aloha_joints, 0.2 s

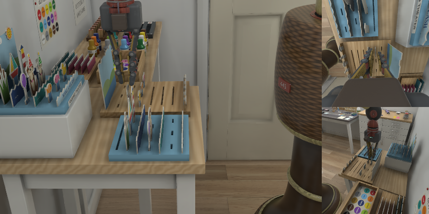R joints -1 28 29 81 0 41 -71, 655 10 899, -1 0 -100, 95 -31 -1, 13. Torso joints 250. Camera 808 943 1261, -22 -87 -43, -96 26 -4
[-0.015, 0.491, 0.515, 1.414, -0.001, 0.723, -1.235, 0.10, 0.250]

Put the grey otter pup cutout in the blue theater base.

[-0.015, 0.498, 0.518, 1.412, -0.002, 0.714, -1.235, 0.10, 0.250]
